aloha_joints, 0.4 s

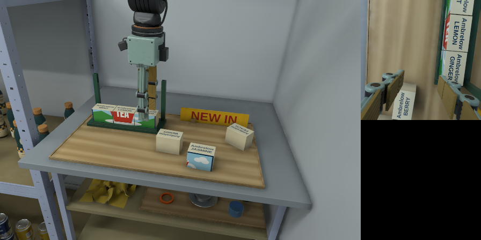R joints 6 43 92 1 45 86, 868 -89 135, 1 1 -100, 100 -5 1, 70. Torso joints 151. Camera 116 -294 520, 87 11 -48, 15 -99 5
[0.111, 0.751, 1.604, 0.017, 0.780, 1.497, 0.40, 0.151]

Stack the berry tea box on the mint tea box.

[0.194, 0.749, 1.663, -0.004, 0.724, 1.450, 0.40, 0.151]
